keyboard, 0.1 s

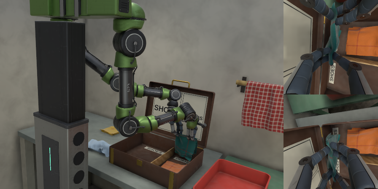R 330 566 1357, 15 96 25, -55 29 -78, 0, tips 0 -9 145, 12 7 148, -12 9 147. L 253 566 1413, 36 93 9, -56 29 -78, 0, tips 0 8 146, 12 -9 147, -12 -9 145. Base. Camera 1532, 1 23 97, 100 -5 0

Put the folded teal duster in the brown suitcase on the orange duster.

R> f1 w1 L> f1
